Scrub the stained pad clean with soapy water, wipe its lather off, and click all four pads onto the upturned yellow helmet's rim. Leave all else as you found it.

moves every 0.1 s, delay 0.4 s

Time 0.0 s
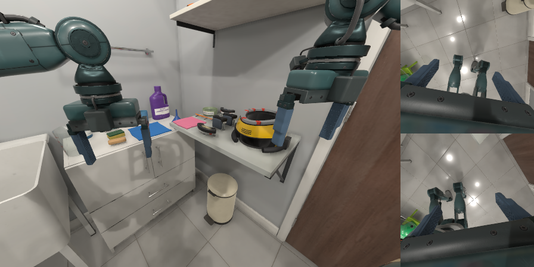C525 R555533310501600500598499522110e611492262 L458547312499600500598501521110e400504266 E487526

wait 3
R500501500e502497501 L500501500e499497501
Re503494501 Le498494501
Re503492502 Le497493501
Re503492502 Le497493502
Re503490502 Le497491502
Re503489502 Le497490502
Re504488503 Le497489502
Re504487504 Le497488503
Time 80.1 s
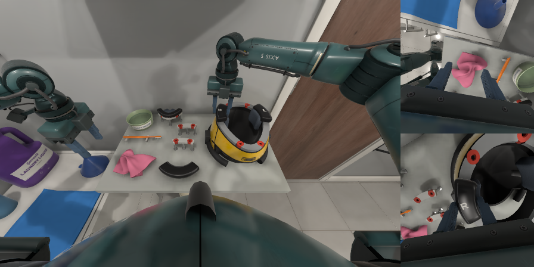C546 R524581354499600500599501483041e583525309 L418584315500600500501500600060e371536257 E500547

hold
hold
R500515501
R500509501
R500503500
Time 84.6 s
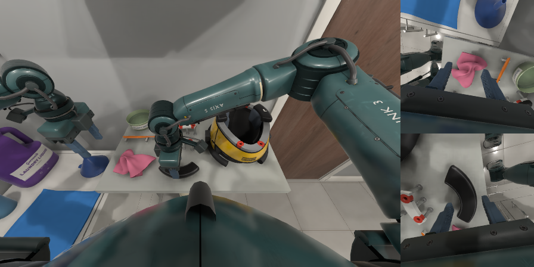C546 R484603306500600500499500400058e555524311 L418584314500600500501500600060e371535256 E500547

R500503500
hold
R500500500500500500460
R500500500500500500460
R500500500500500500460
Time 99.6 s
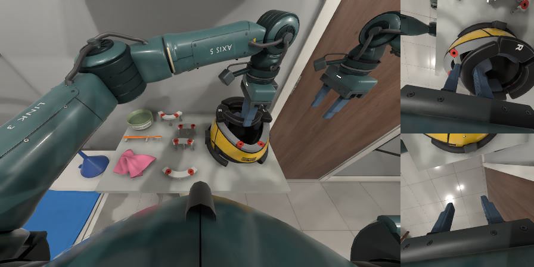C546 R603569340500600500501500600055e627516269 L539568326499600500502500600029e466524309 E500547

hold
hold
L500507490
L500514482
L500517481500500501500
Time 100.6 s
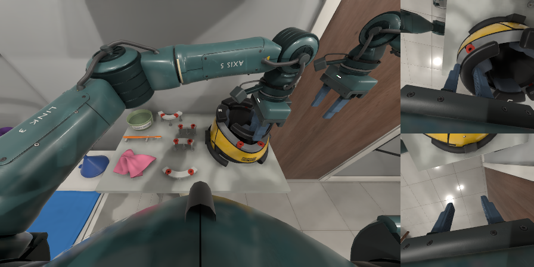C546 R603569340500600500501500600055e627516269 L544574316500600500503500600029e469526308 E500547

L500511500
L499512500
L499514500
L499517500
L499518500
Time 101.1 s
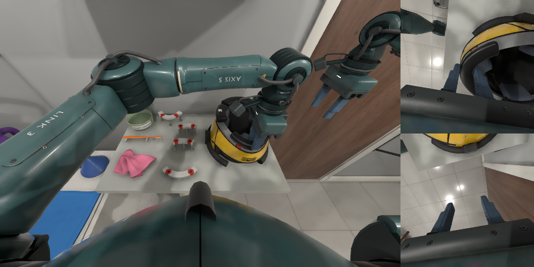C546 R603569340500600500501500600055e627516269 L544580314500600500503500600029e469529309 E500547

hold
L498518500
hold
L499517500
L499513500
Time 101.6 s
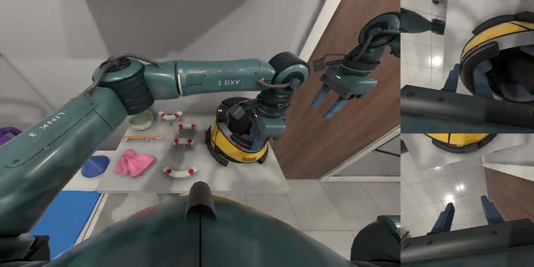C546 R603569340500600500501500600055e627516270 L544581314501600501503499600029e469530310 E500547

L499508500
L499503499
L499498499
hold
hold
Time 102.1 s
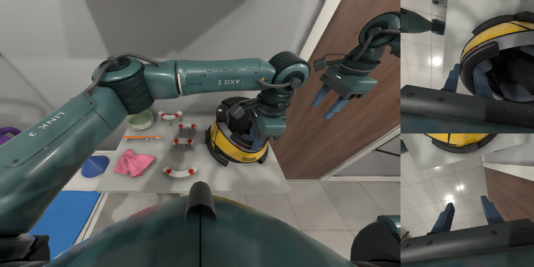C546 R603569340500600500501500600055e627516269 L544581314501600501503499600029e469530309 E500547

hold
L500497499
hold
L500500500500500500500
hold
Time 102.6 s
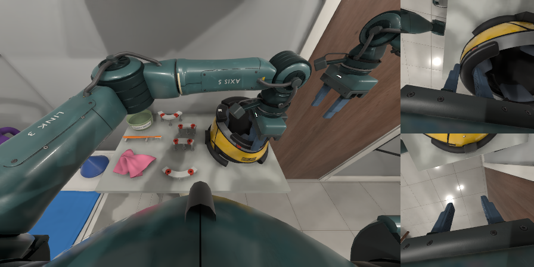C546 R603569340500600500501500600055e627516269 L544581314500600501503499600029e468530309 E500547

hold
hold
L500500500500500500512
hold
hold
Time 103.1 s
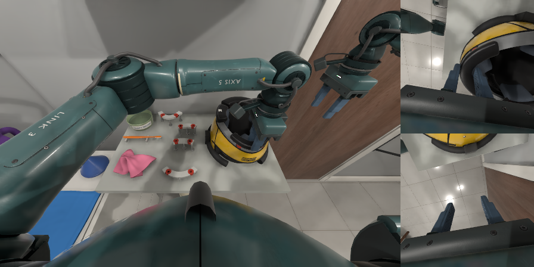C546 R603569340500600500501500600055e627516269 L544581314500600501503499600029e469530309 E500547

hold
L500499500
L499489499499500500500
L499477499
L489473498
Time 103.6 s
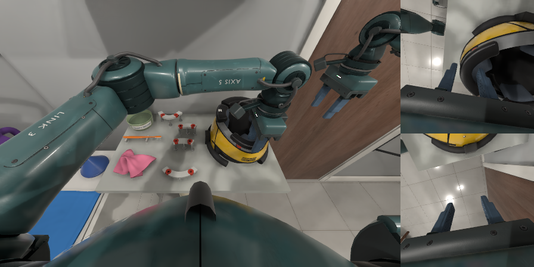C546 R603569340500600500501500600055e627516269 L544581314500600501503499600041e469530309 E500547

L478476497
L464485495
L455493494
L449497493
L449498492
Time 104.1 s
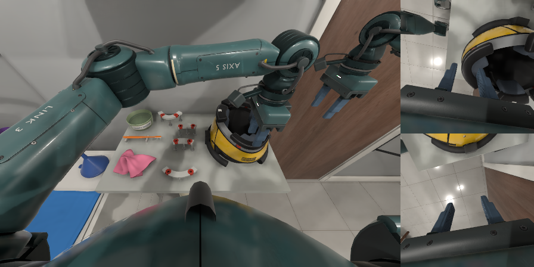C546 R603569340500600500501500600055e627516269 L540572313500600500503500600041e467526309 E500547

L448498492
L448498492
L450498493
L452498493
L461498494
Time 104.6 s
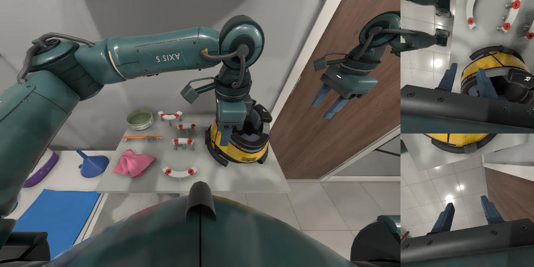C546 R603569340500600500501500600055e627516269 L515568310501600500503500600041e444524312 E500547

L471499495
L484500498
L494500500
hold
hold
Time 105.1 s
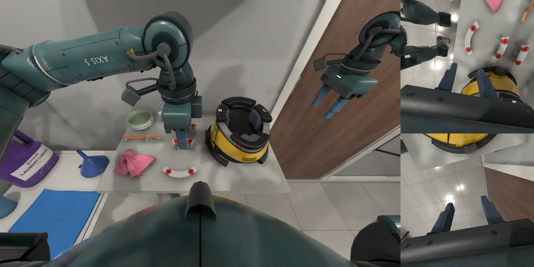C546 R603569340500600500501500600055e627516269 L491567306501600500503500600041e419526307 E500547

hold
hold
hold
hold
hold
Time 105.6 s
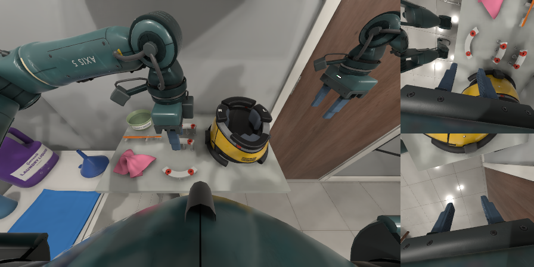C546 R603569340500600500501500600055e627516269 L488567306500600500503500600041e415526305 E500547

hold
hold
hold
hold
hold
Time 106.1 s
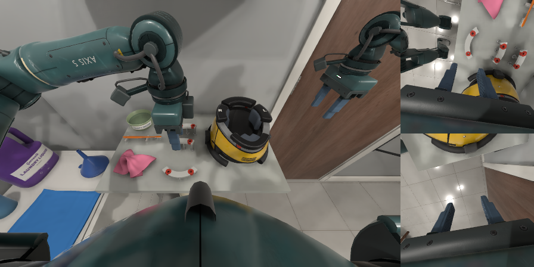C546 R603569340500600500501500600055e627516269 L488567306500600500503500600041e415526306 E500547

hold
hold
hold
hold
hold
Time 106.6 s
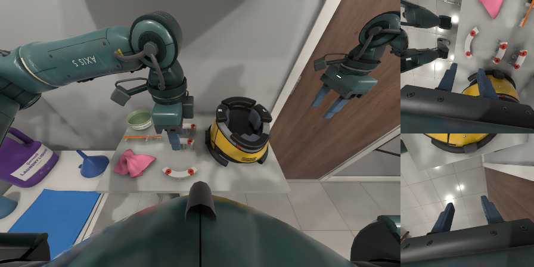C546 R603569340500600500501500600055e627516269 L488567306500600500503500600041e415526306 E500547

hold
hold
hold
hold
hold
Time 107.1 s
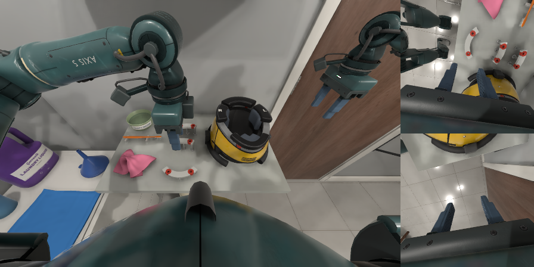C546 R603569340500600500501500600055e627516269 L488567306500600500503500600041e415526306 E500547

done
